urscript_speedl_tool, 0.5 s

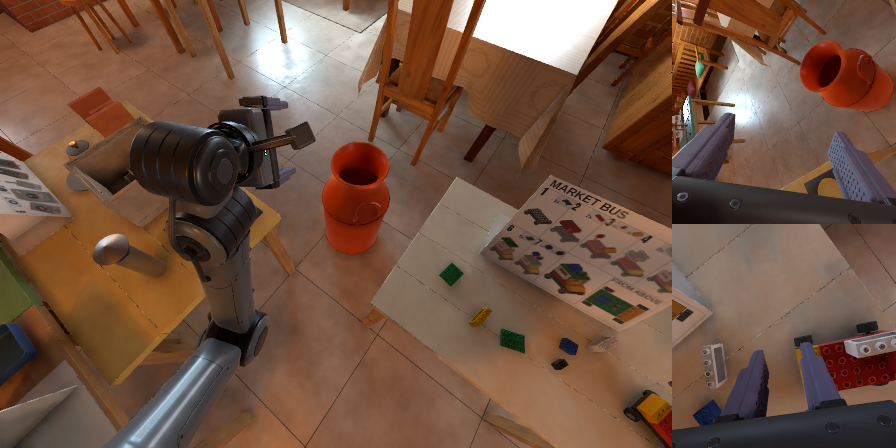R 798 681 -93, 30 94 14, 44 0 -90, 34. L -91 317 314, 23 61 76, 5 77 -64, 94. Base. Camera 799, 0 90 44, 100 0 0

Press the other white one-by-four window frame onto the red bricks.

speedl(in_tool([-0.013, -0.201, 0.028, -0.02, 0.03, 0.06]), a=5) # right
rq_move(168) # right
speedl(in_tool([0.000, 0.000, 0.000, 0.00, 0.00, 0.00]), a=5) # left
rq_move(0) # left
set_base([0.000, 0.000, 0.000])
